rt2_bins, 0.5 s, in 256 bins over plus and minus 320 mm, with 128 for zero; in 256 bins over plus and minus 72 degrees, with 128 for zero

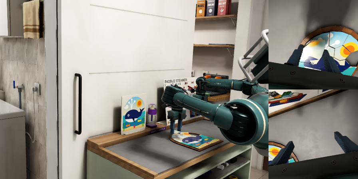R 612 -271 115, 1 0 -100, 0 -100 0, 110. L 526 49 63, 0 0 -100, 6 -100 0, 52. Base. Camera -465 1180 520, 76 -63 -15, -63 -78 4

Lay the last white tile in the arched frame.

0 131 113 133 128 128 128 1 126 79 125 128 129 161 144 128 128 128
